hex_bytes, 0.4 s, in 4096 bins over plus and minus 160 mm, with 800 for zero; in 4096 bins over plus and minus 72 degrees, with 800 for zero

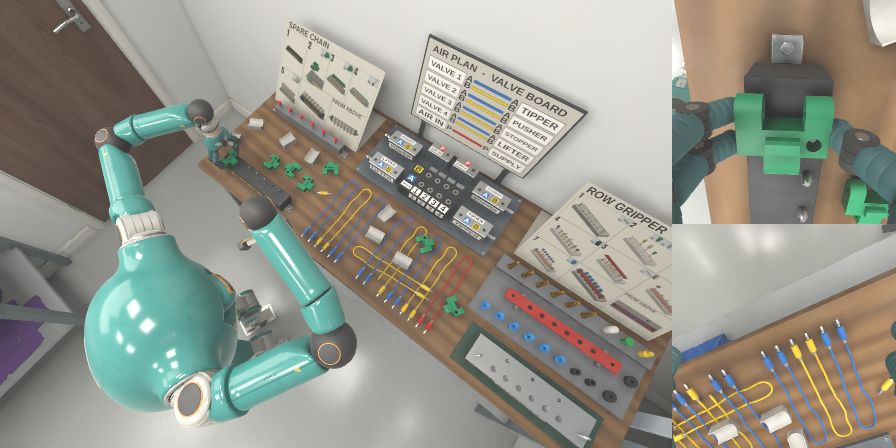R -188 817 252, 0 100 0, -47 0 88, 126, tips 0 -75 146, 12 74 147, -12 74 147. L -442 983 646, -1 100 -3, 64 2 77, 49, tips 0 33 145, 12 -33 147, -12 -33 147. Base. Camera 1905, -5 93 36, 100 6 0

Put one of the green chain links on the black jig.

8008008008008008000008008008008008008008008008008018007FE80080080090F8009A688280069685280069485D800800800
